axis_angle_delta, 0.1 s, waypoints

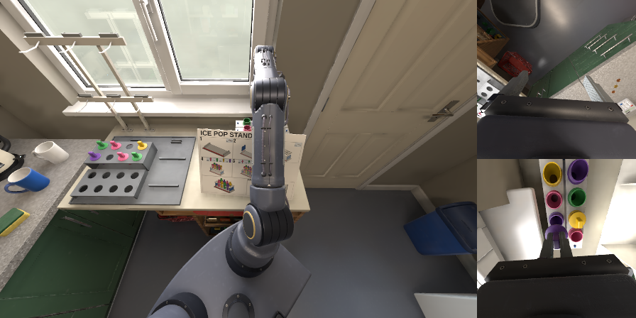R 455 -618 213, 0 0 -100, -71 71 0, 11. L 343 463 322, 0 0 -100, 0 100 0, 110. Base. Head -45 53. Camera 25 -53 688, 43 -43 -80, -70 -71 0

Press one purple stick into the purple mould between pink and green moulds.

right position: -0.1 -0.1 -1.8; rotation: -0.33 0.34 0.88 0.6; gripper: 0.0
left position: 0.1 0.1 -0.1; rotation: -0.40 -0.91 0.07 0.1
base: 0.0 0.0 0.0
head: 1.0 -0.3
